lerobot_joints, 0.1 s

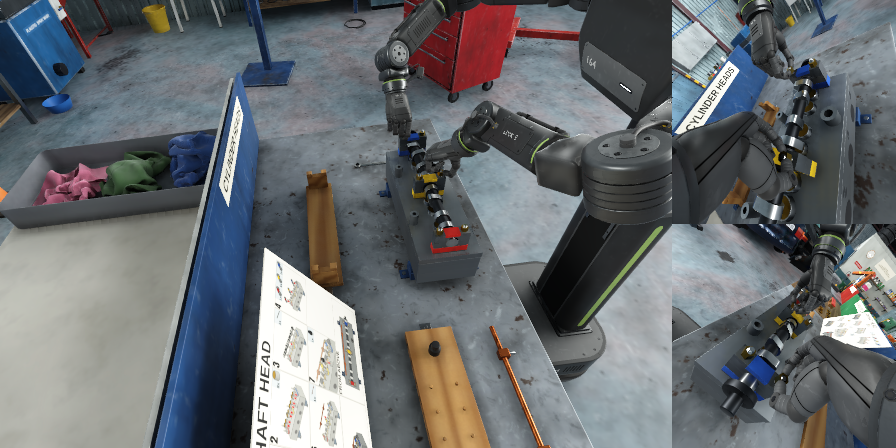R joints 82 50 -102 90 120 -52 -69, 500 -176 182, 1 -1 -100, -4 100 -1, 2, tips 16 29 90, 15 50 91, 6 37 58, -8 34 52, -17 32 47. L joints 82 32 -107 116 43 -51 58, 446 1 182, -1 1 -100, -72 70 2, 3, tips 14 -28 90, 15 -49 90, 5 -36 59, -8 -34 52, -18 -33 48. Torso joints 853. Base. Camera 710 674 773, 0 -68 -73, -99 9 -9
{"right_j1.pos": 81.9, "right_j2.pos": 50.3, "right_j3.pos": -102.4, "right_j4.pos": 89.8, "right_j5.pos": 119.9, "right_j6.pos": -52.3, "right_j7.pos": -68.6, "right_grip.pos": 3, "right_thumb_x.pos": 15.7, "right_thumb_y.pos": 28.5, "right_thumb_z.pos": 90.0, "right_index_x.pos": 15.4, "right_index_y.pos": 49.9, "right_index_z.pos": 91.2, "right_middle_x.pos": 5.6, "right_middle_y.pos": 36.7, "right_middle_z.pos": 58.4, "right_ring_x.pos": -8.1, "right_ring_y.pos": 33.8, "right_ring_z.pos": 52.3, "right_little_x.pos": -17.2, "right_little_y.pos": 32.5, "right_little_z.pos": 47.1, "left_j1.pos": 82.5, "left_j2.pos": 32.4, "left_j3.pos": -107.1, "left_j4.pos": 116.1, "left_j5.pos": 43.0, "left_j6.pos": -50.5, "left_j7.pos": 57.9, "left_grip.pos": 3, "left_thumb_x.pos": 13.6, "left_thumb_y.pos": -27.6, "left_thumb_z.pos": 90.1, "left_index_x.pos": 15.4, "left_index_y.pos": -49.5, "left_index_z.pos": 89.9, "left_middle_x.pos": 5.5, "left_middle_y.pos": -36.5, "left_middle_z.pos": 59.2, "left_ring_x.pos": -7.9, "left_ring_y.pos": -33.8, "left_ring_z.pos": 52.5, "left_little_x.pos": -17.6, "left_little_y.pos": -33.0, "left_little_z.pos": 47.7, "t1.pos": 853.1, "forward.pos": 0.0, "left.pos": 0.0, "turn_left.pos": 0.0}

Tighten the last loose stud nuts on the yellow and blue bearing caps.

{"right_j1.pos": 90.1, "right_j2.pos": 55.9, "right_j3.pos": -114.6, "right_j4.pos": 103.7, "right_j5.pos": 97.3, "right_j6.pos": -30.5, "right_j7.pos": -21.2, "right_grip.pos": 0, "right_thumb_x.pos": 16.3, "right_thumb_y.pos": 41.5, "right_thumb_z.pos": 83.0, "right_index_x.pos": 17.9, "right_index_y.pos": 35.3, "right_index_z.pos": 83.2, "right_middle_x.pos": 5.5, "right_middle_y.pos": 36.6, "right_middle_z.pos": 56.7, "right_ring_x.pos": -8.2, "right_ring_y.pos": 33.8, "right_ring_z.pos": 50.4, "right_little_x.pos": -17.2, "right_little_y.pos": 32.5, "right_little_z.pos": 45.2, "left_j1.pos": 92.4, "left_j2.pos": 30.8, "left_j3.pos": -117.9, "left_j4.pos": 107.7, "left_j5.pos": 79.3, "left_j6.pos": -27.3, "left_j7.pos": 6.0, "left_grip.pos": 0, "left_thumb_x.pos": 17.6, "left_thumb_y.pos": -49.1, "left_thumb_z.pos": 75.5, "left_index_x.pos": 19.5, "left_index_y.pos": -30.0, "left_index_z.pos": 77.3, "left_middle_x.pos": 5.4, "left_middle_y.pos": -36.4, "left_middle_z.pos": 57.2, "left_ring_x.pos": -7.9, "left_ring_y.pos": -33.8, "left_ring_z.pos": 50.4, "left_little_x.pos": -17.2, "left_little_y.pos": -33.6, "left_little_z.pos": 45.9, "t1.pos": 852.2, "forward.pos": 0.0, "left.pos": 0.0, "turn_left.pos": 0.0}
